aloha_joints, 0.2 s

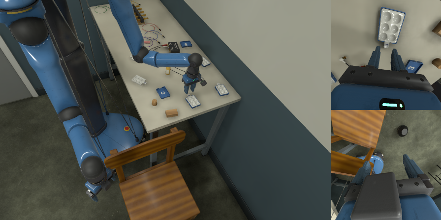R joints 24 17 93 0 -110 -24, 494 -404 59, 0 0 -100, 0 -100 0, 94. L joints 11 13 98 0 -110 141, 500 298 53, 1 0 -100, -47 -88 0, 32. Torso joints 730. Base. Camera 825 -522 1000, -30 52 -80, 83 56 6
[0.192, 0.223, 1.711, 0.000, -1.927, 2.457, 0.34, 0.426, 0.305, 1.616, 0.000, -1.921, -0.426, 1.00, 0.730, 0.000, 0.000, 0.000]

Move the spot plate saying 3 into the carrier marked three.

[0.195, 0.213, 1.687, 0.001, -1.894, 2.454, 0.34, 0.426, 0.305, 1.616, 0.000, -1.921, -0.426, 1.00, 0.730, 0.000, 0.000, 0.000]
